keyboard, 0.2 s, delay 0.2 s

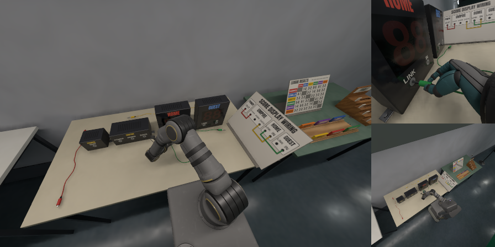R -108 709 488, -18 59 79, 97 -1 23, 3, tips 14 27 104, 15 47 105, 5 38 53. Base. Head -14 49. Camera 758, 0 76 66, 100 0 0

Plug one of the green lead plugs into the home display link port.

> a1 f1 w4 x3 thumb 1 15 -10 index 3 -12 -9
